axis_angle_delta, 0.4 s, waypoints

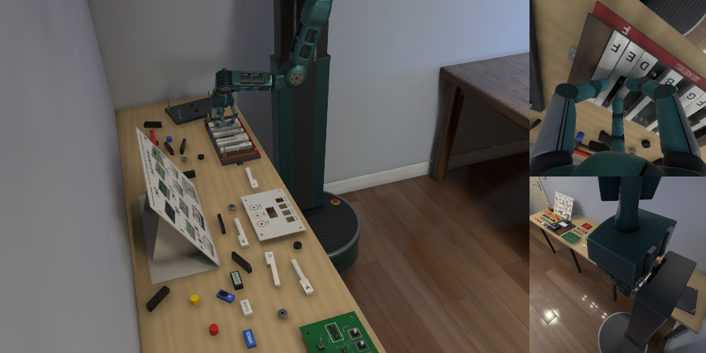R -47 -365 49, -11 0 -99, 99 0 -11, 31, tips 0 -24 152, 20 12 153, -20 12 152. Base. Camera 1615 -692 954, -78 23 -58, 31 95 -3

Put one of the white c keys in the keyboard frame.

position: 6.1 0.2 3.6; rotation: 0.01 -0.04 1.00 14.4; gripper: 3.1; thumb: 0.0 0.0 0.0; index: 0.0 0.1 0.0; middle: -0.1 0.0 0.0
base: 0.0 0.0 0.0
